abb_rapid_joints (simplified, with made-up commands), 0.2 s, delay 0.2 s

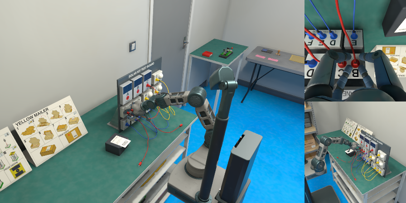R joints 91 -107 24 96 11 11 -38, 647 -64 186, 76 2 -65, 44 72 54, 35, tips 0 -28 157, 28 0 158, 0 26 159, -26 0 159. Torso joints 584. Base. Camera -319 1044 1214, 49 -69 -53, -80 -60 4
MoveAbsJ [91.1,-107.2,24.3,96.2,11.3,10.8,-37.6], v10, fine, tool0;
g_MoveTo 35.2;
Set_thumb [0.0,-28.4,157.3];
Set_index [28.3,0.0,157.7];
Set_middle [0.0,25.9,158.8];
Set_ring [-25.7,0.0,158.8];
Set_torso [584.4];
Set_base [0.0,0.0,0.0];

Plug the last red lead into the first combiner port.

MoveAbsJ [94.9,-111.6,23.1,101.7,12.7,0.4,-36.2], v150, fine, tool0;
g_MoveTo 32.6;
Set_thumb [0.0,-28.8,157.2];
Set_index [28.2,0.0,158.1];
Set_middle [0.0,23.6,158.0];
Set_ring [-23.3,0.0,157.7];
Set_base [-0.1,0.0,0.0];
